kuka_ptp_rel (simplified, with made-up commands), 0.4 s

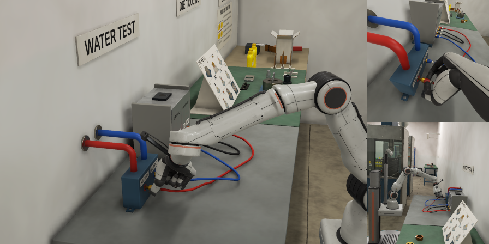R joints -18 22 90 -67 79 121, 721 39 46, 47 1 -88, -14 -99 -9, 0, tips 25 51 154, 26 82 156, 9 64 89, -14 61 79, -31 59 72. Torso joints 317. Base. Camera 404 1317 777, 16 -92 -35, -99 -16 -2

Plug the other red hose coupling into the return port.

PTP_REL {A1 0.18, A2 1.02, A3 -1.50, A4 0.00, A5 0.66, A6 -1.02}
GRIP(0.0)
